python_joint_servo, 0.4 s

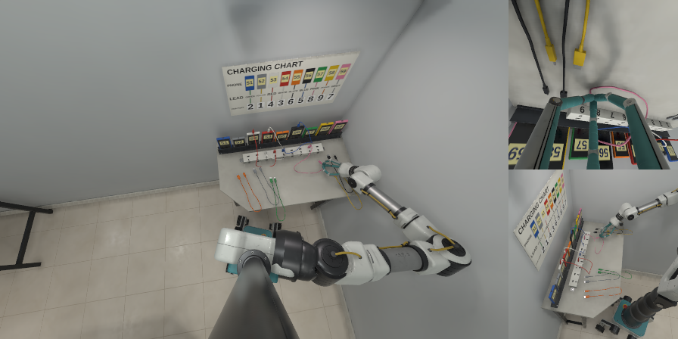R joints 69 80 -97 116 80 -30 -72, 541 -323 32, 41 44 -80, -35 89 30, 0, tips 0 -3 200, 3 5 201, -5 3 202. Torso joints 431. Base. Camera 35 -1 1080, 35 8 -93, 20 -98 -1
arm.servo_j([1.196, 1.388, -1.699, 2.020, 1.400, -0.518, -1.254])
arm.gripper.move(0.000)
arm.move_thumb(0.000, -0.003, 0.200)
arm.move_index(0.003, 0.005, 0.201)
arm.move_middle(-0.005, 0.003, 0.202)
torso.move(0.431)
base.move(0.000, 0.000, 0.000)

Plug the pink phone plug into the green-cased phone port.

arm.servo_j([1.311, 1.290, -1.658, 2.032, 1.352, -0.910, -1.086])
arm.move_thumb(0.000, -0.003, 0.199)
arm.move_index(0.002, 0.002, 0.200)
arm.move_middle(-0.002, 0.001, 0.200)
